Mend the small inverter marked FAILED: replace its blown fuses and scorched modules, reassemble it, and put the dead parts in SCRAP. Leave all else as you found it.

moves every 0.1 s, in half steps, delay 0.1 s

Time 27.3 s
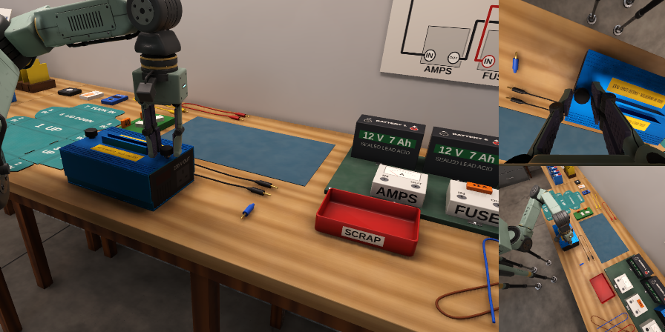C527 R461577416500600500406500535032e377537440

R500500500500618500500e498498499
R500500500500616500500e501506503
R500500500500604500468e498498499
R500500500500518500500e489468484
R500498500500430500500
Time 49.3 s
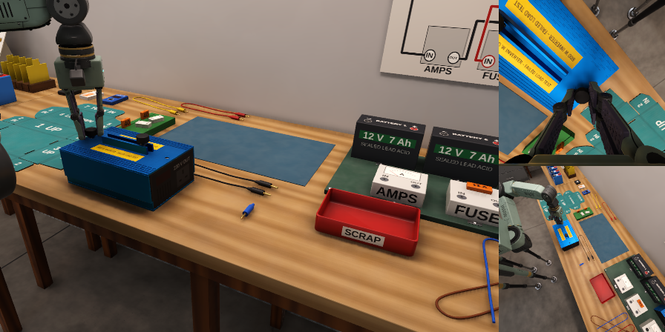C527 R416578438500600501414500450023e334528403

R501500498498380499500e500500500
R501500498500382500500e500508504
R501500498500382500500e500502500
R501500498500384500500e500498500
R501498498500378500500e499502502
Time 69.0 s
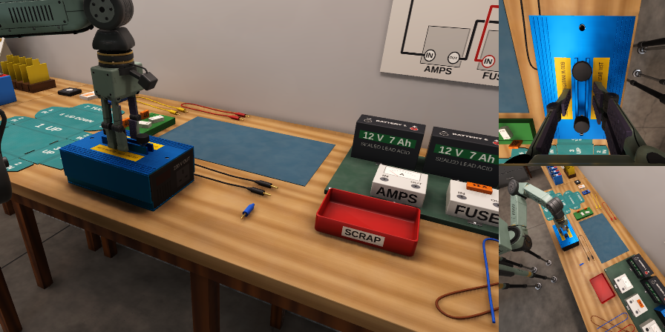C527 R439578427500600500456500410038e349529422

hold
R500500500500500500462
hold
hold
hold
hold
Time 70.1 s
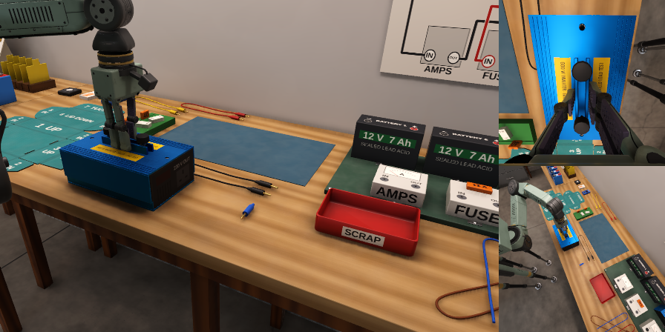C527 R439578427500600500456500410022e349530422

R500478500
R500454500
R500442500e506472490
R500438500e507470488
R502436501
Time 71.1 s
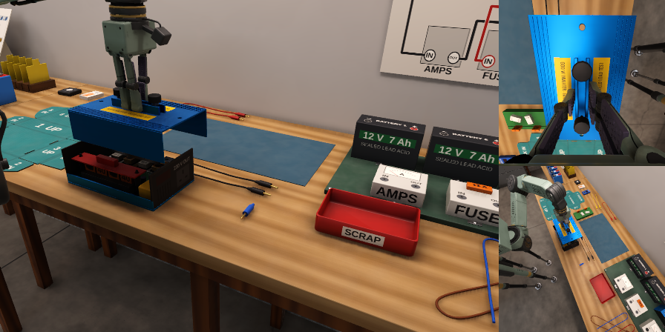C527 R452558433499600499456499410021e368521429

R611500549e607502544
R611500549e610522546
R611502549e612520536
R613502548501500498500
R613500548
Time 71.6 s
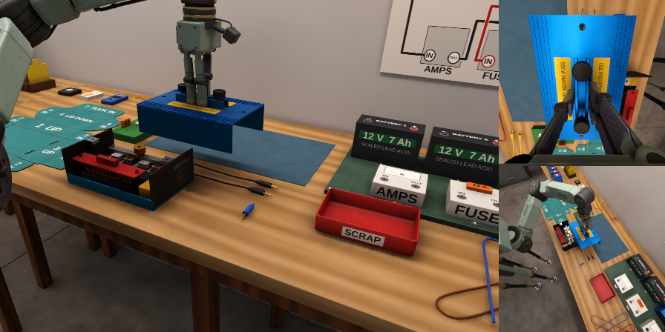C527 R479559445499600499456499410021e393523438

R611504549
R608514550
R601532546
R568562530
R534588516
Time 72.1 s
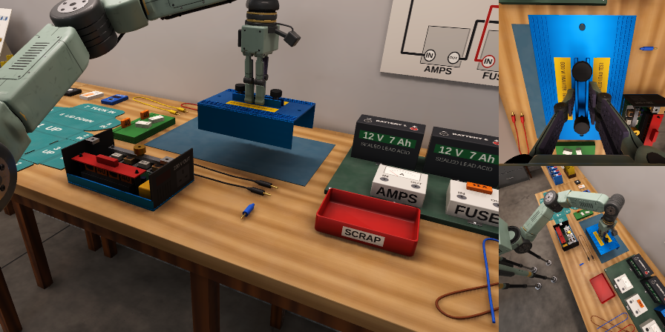C527 R511564458499600499456499410021e428529438

R509584508
R501560503
R500538500
R498522499
R498508499
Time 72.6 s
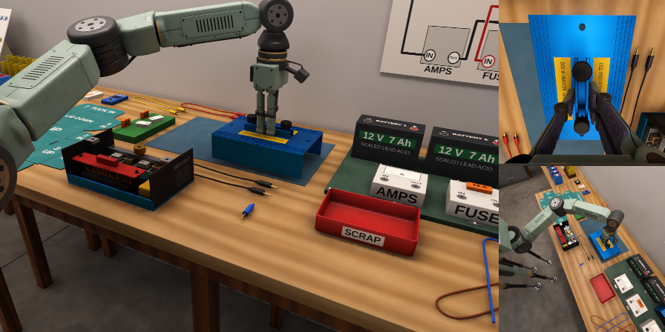C527 R514582459500600500456500410021e426536441

hold
hold
R500500500500500500514
hold
hold
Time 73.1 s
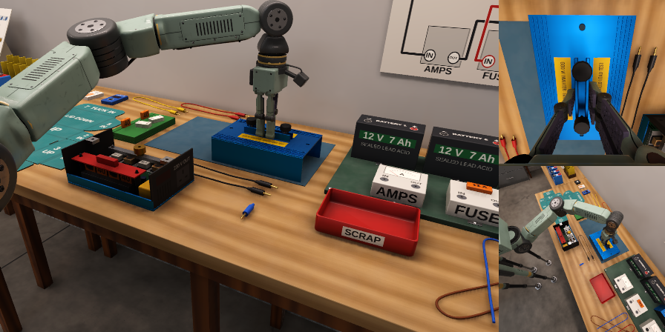C527 R514583459500600500456500410025e426536441

hold
hold
hold
R500486500
R500458500
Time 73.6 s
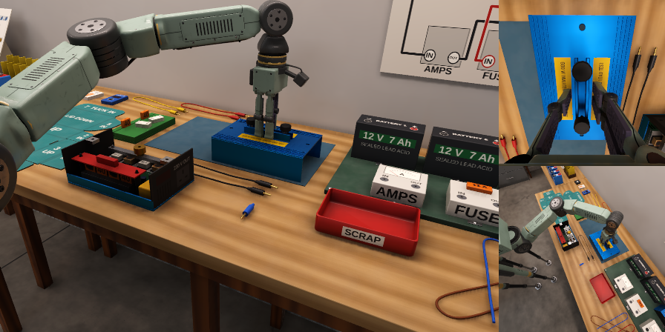C527 R514582459500600500456500410036e426536441

R485440493500518500500
R460440485500548500500
R430460476500574500500
R407482469500590500500
R392496462499598502500
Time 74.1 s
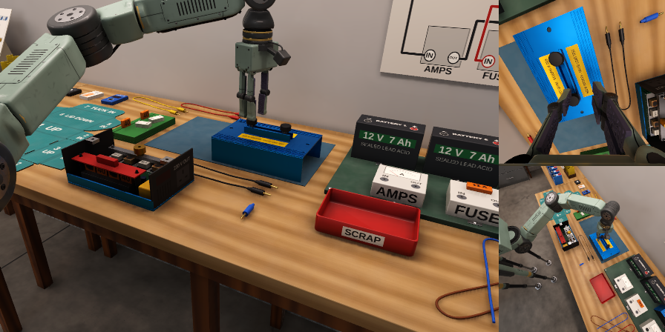C527 R500570454501600501418501443036e413531442

R387500459499600502500
R387500459497600501500e390518500
R384500459499600502500e388506488
R387500459499600502500e388498476
R385502458499602502500e387496466
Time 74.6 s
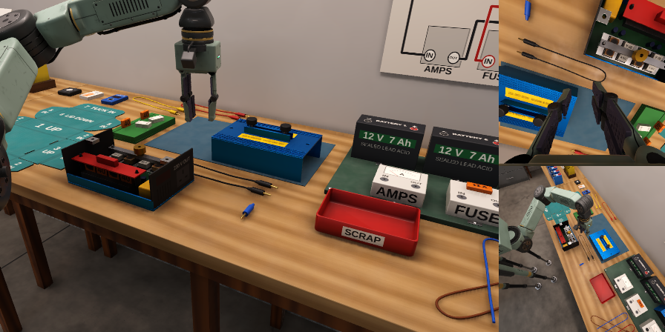C527 R469569444501600501406501534036e381534440

R390506461498598503500e395502461
R395512461498600503500e399504454
R416520469498592503500e421526468
R443530479499576502500e452550490
R470528488497550501500e477544500
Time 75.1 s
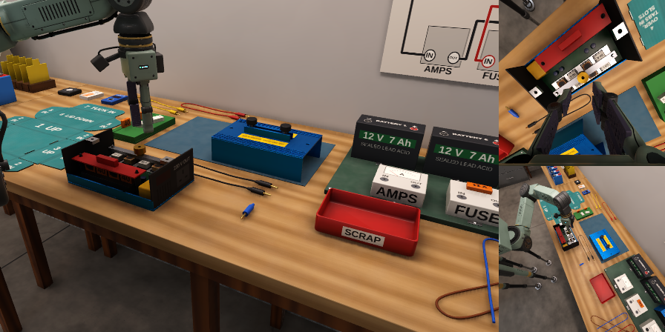C527 R444574435501600501464499593036e358540432

R489516495497524501500e492522502
R498502499499506502500e499504502
R500500500
hold
R500510500e498494496
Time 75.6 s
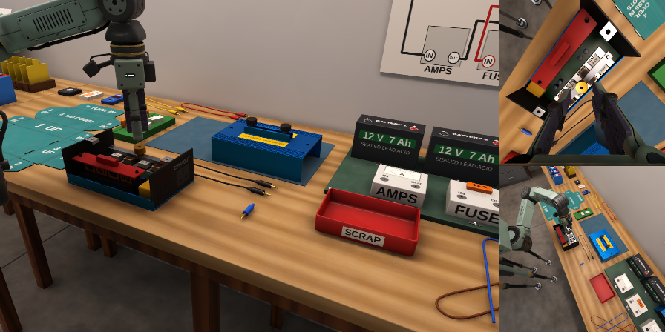C527 R443576435500600500474500597036e357543432

R500528500500502500500e490488489
R500538500e488490488
R498538499e490504494
R500532500e496512500
R500524500
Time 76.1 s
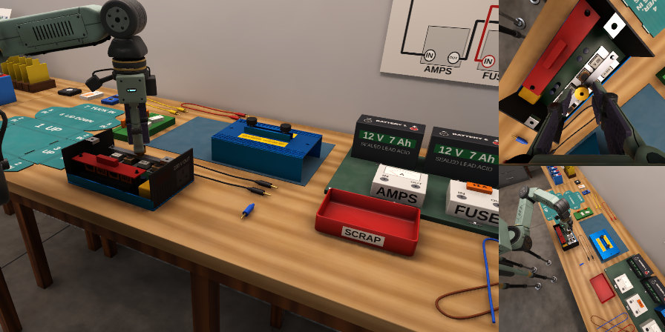C527 R443584435500600500475500597036e354542431

R500512500500500500464
R500504500
hold
hold
hold
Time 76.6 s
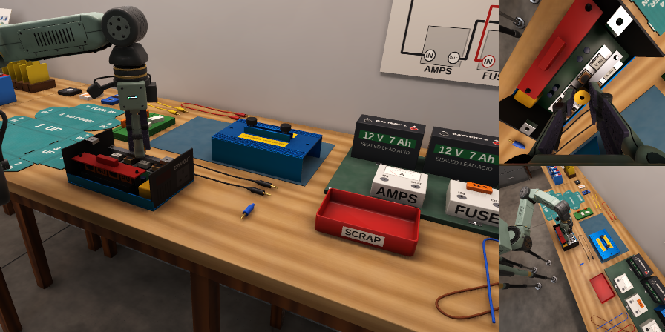C527 R443586434500600500475500597024e354543431

hold
hold
hold
R499500502500474500500
R499500502500428500500
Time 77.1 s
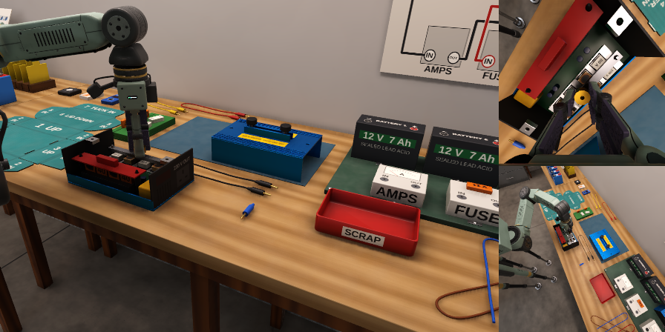C527 R443586434500600500468501595023e354542431

R499500502500394500500
R499500502500382500500e496440472
R499500502500384500500e498458480
R499500502500382500500e500476488
R499500502499382502500e501492498
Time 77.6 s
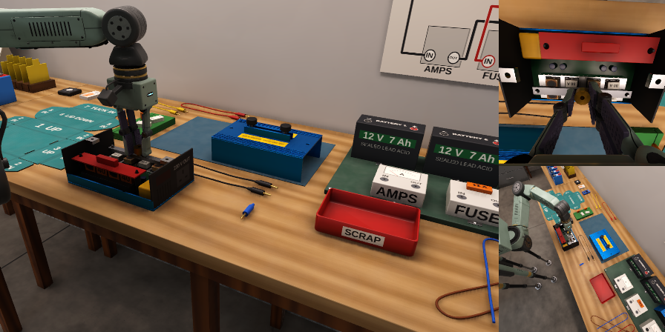C527 R443586435501600500402501520023e353532426

R499500502499384502500e502500501
R497500501500382500500e501500498
R497498501500382500500e500502500
R498498499500384500500e500500500
R498498499500386500500e500500500
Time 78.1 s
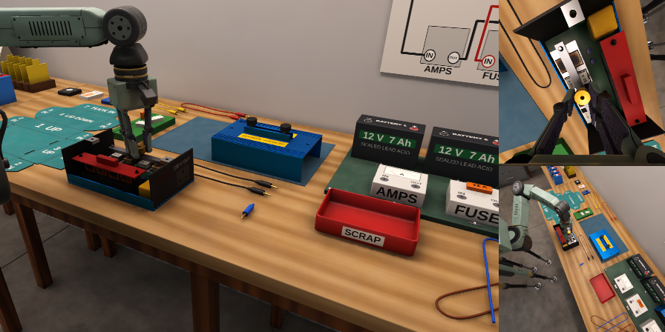C527 R443586435500600500438500422023e353532426

R498498499500386500500e500500500
R498498499500384500500e501496498
R498498499500384500500e502502501
R498498499500386500500e500500500
R499498497500386500500e499494497
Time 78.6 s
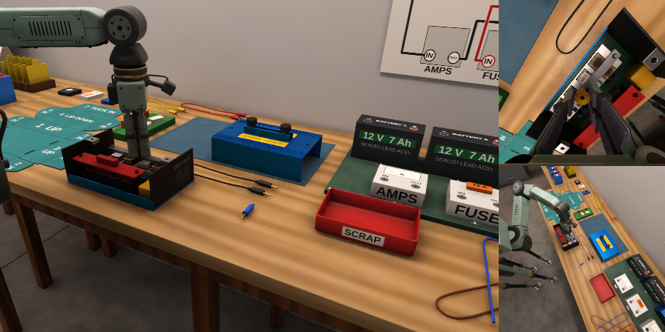C527 R443586435500600500541500409023e353532426

R499498497498384499500e501498498
R501498498498384499500e501498498
R501498498500386500500e502502501
R501498498500386500500e501502503
R501498498500382500500e500498500
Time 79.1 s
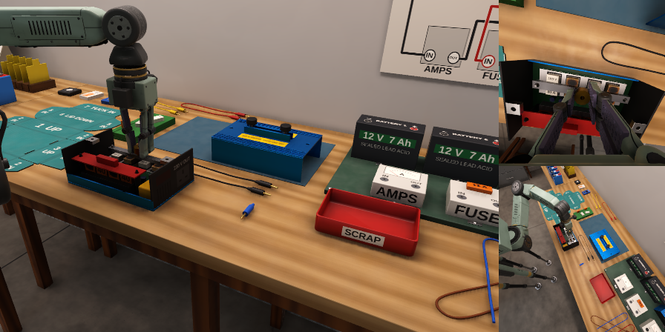C527 R442586435500600500599500483023e353531426

R501498498500384500500e501502503
R500498500500386500500e500500500
R502498501500386500500e499494497
R502498501500384500500
R502498501500412500500
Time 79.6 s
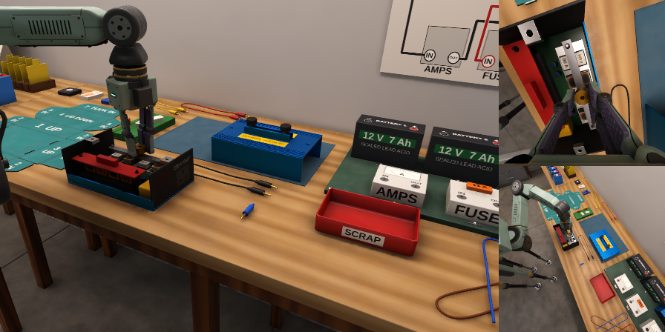C527 R442586435500600500552500586023e353529424

R502498501500454500500e499482490
hold
hold
hold
R502498501500550500510
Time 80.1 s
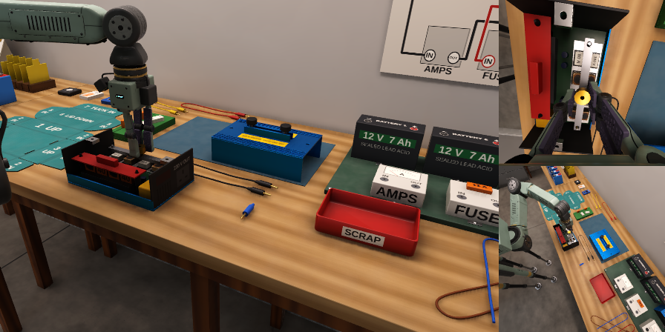C527 R442586435500600500533500594023e353526423

R502498501500600500509
R502498501500618500500
R500498500500620500500e503562530
R498502499500618500500
R500502500500620500500e501524510
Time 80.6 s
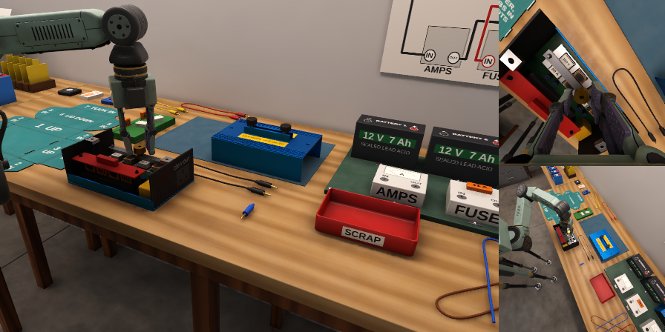C527 R443586435500600500598500519032e354541430

R500500500500620500500e498492496
R500498500500616500500e500498500
R500500500500616500500e500500500
R500502500500618500500e500500500
R498500499500618500500e500502500
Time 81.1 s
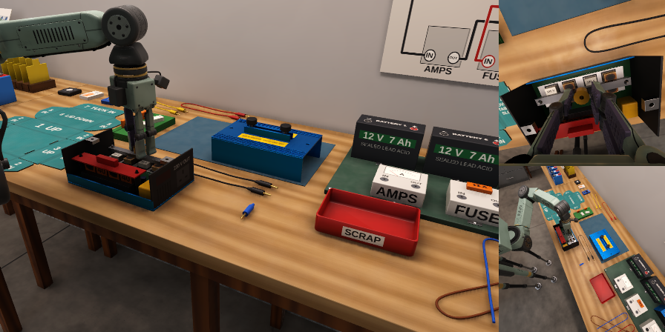C527 R443586435500600500568500427032e354541430

R500500500500620500500e498498499
R499500502500616500500e503504502
R500500500500618500500e498498499
R500500500500618500500e500500500
R500500500500618500500e500500500
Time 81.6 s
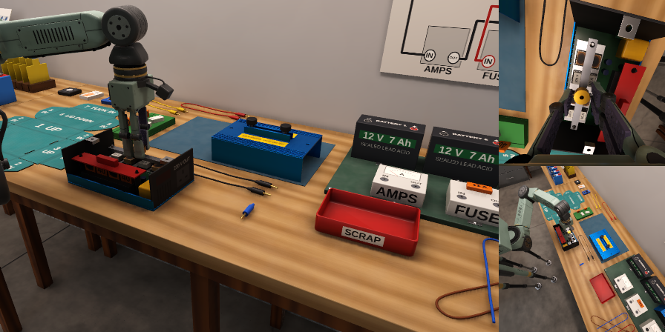C527 R442586435500600500454500411032e354541430

R500500500500620500500e500500500
R500500500500618500500e499504502
R500500500500618500500e499494497
R500500500500620500500e499494497
R500500500500618500500e500500500
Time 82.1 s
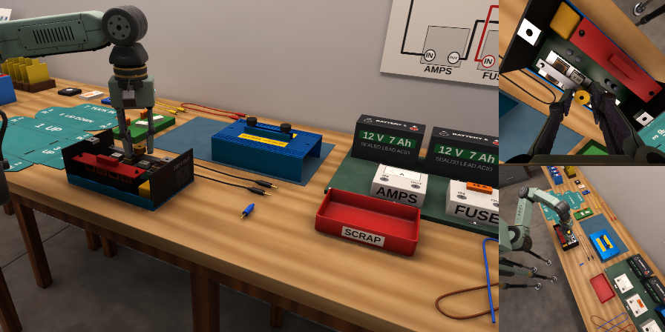C527 R443586435500600500400500493032e354541430

R500500500500618500500e500498500
R500500500500620500500e501506503
R500500500500602500468
R500500500500520500500
R502500501500430500500e495464485
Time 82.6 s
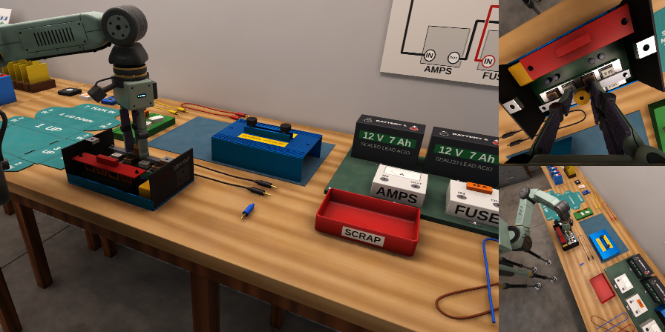C527 R443586435500600500434500575028e354543431

R500498500500388500500
R500498500500382500500
R500498500500378500500e497462482
R500498500500382500500e498474487
R500498500500380500500e500490496
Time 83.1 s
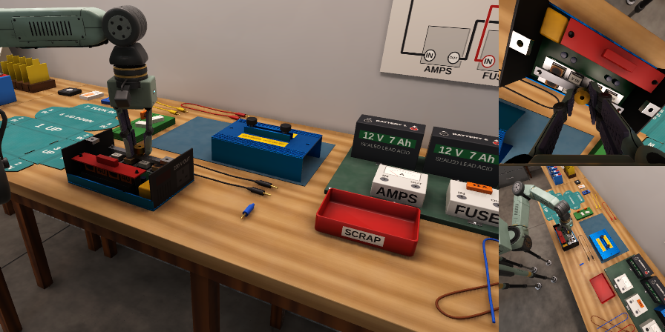C527 R443586435500600500403500476023e353531426

R498498499500380500500e502504501
R498498499500382500500e501498498
R498498499500380500500e501498498
R498498499500380500500e500500500
R498498499500382500500e500498500
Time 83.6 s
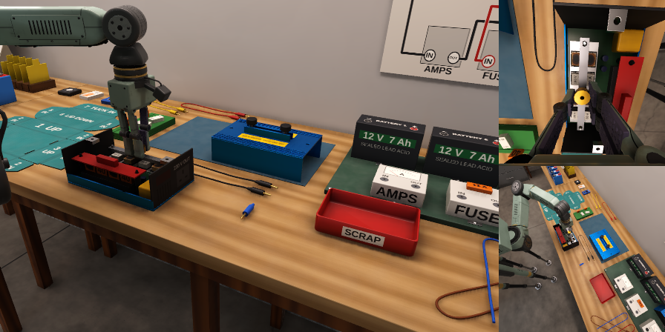C527 R443586435500600500481500402023e353531425

R498498499500384500500e501504503
R500498500500384500500e501496498
R500498500500382500500e498494496
R500498500500380500500e499504502
R500498500500380500500e500508504
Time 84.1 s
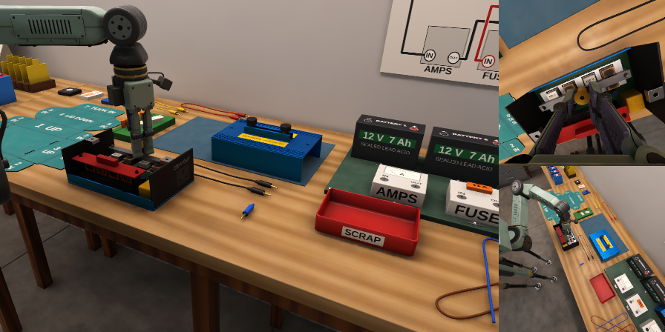C527 R443586435500600500580500440023e353531426

R500498500500382500500e498498499
R500498500500382500500e498498499
R500498500500382500500e497498498
R500498500500380500500e498498499
R500498500500382500500e501506503
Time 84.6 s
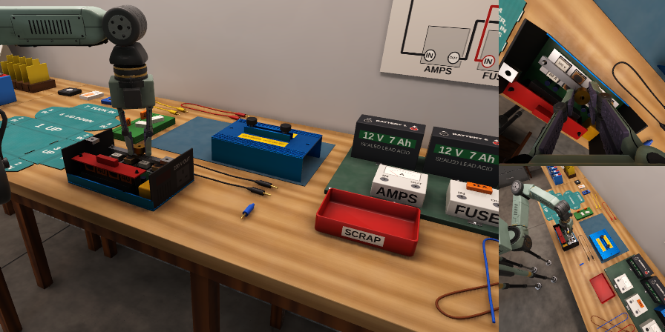C527 R442586435500600500589500546023e353531425

R500498500500384500500e500492496
R500498500500392500500
R500498500500430500500
R500498500500474500500
hold
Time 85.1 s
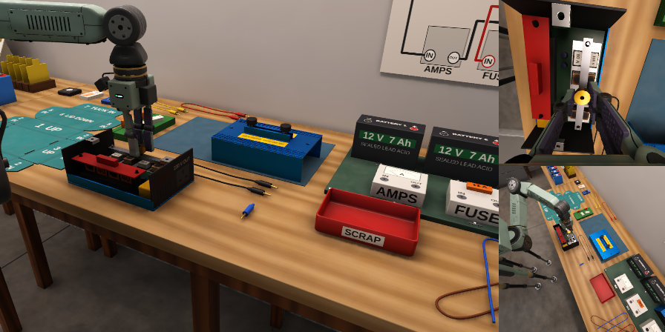C527 R443586435500600500533500594023e353526423

hold
hold
R500498500500550500510
R500498500500600500509e499552528
R500496500500620500500
R500500500500618500500
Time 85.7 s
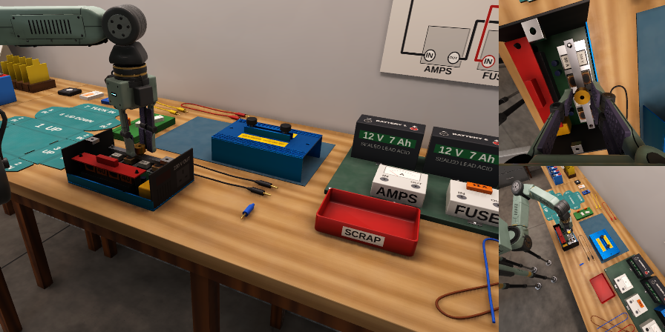C527 R442585435500600500581500559032e353535427

R500502500500616500500e505542519
R500500500500618500500e504524512
R500500500500620500500e499504502
R500500500500620500500e501506503
R500500500500618500500e500500500
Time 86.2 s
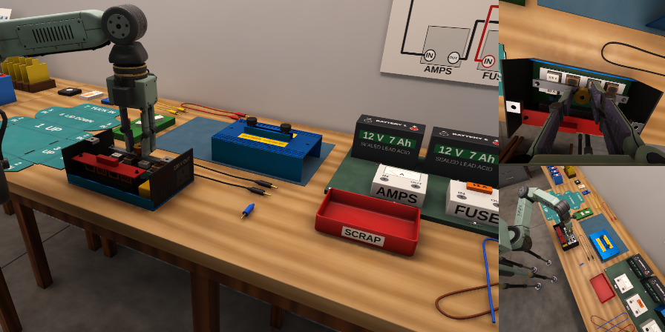C527 R442585435500600500593500464032e354540430

R502500501500620500500e502500501
R500500500500618500500e500500500
R500500500500618500500e498498499
R500500500500618500500e500498500
R500500500500620500500e497496498
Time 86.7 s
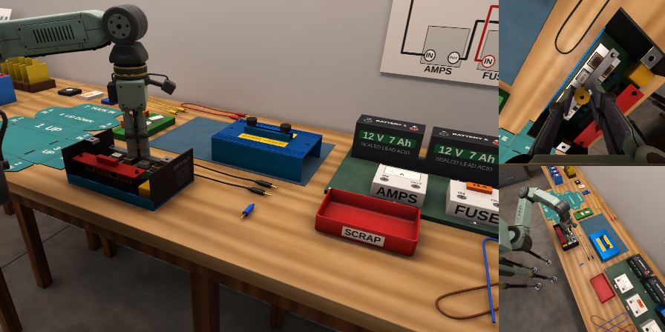C527 R443585435500600500496500400032e354541430

R500500500500618500500e498498499
R500500500500616500500e499504502
R500500500500616500500e498498499
R500500500500620500500e499506502
R500500500500620500500e498500499
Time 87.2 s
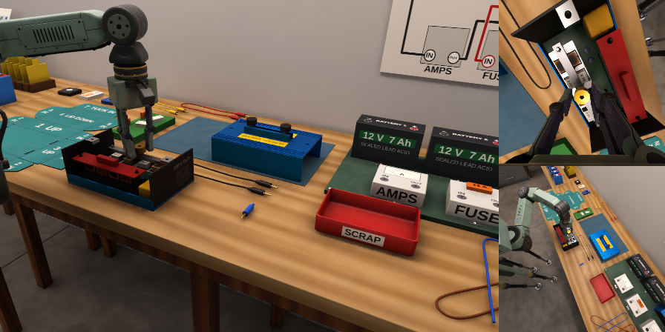C527 R442585435500600500409500460032e354541430

R500500500500620500500e500502500
R500500500500620500500e500500500
R500500500500618500500e500498500
R500500500500618500500e501506503
R500500500500604500468
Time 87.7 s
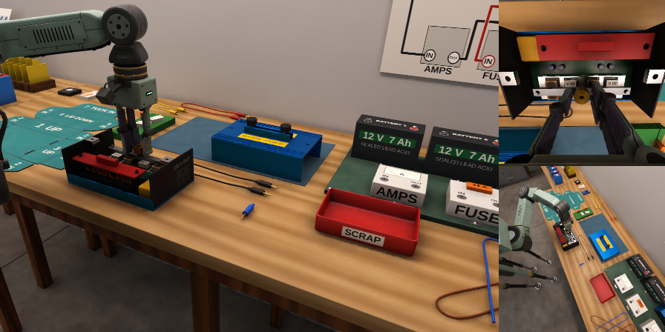C527 R443585435500600500425500566032e354541430

R500500500500518500500
R500500500500432500500e498462485
R500500500500388500500
R500498500500380500500
R500498500500380500500e497454477
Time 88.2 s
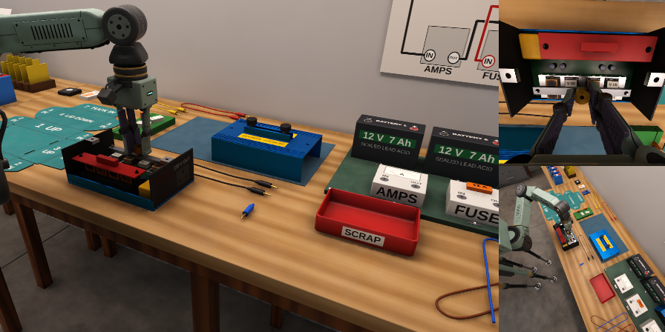C527 R443586435500600500402500521023e353534427

R500498500500380500500e498474487
R500498500500380500500e498498499
R500498500500382500500e501496498
R500498500500380500500e499494497
R500498500500382500500e501504503
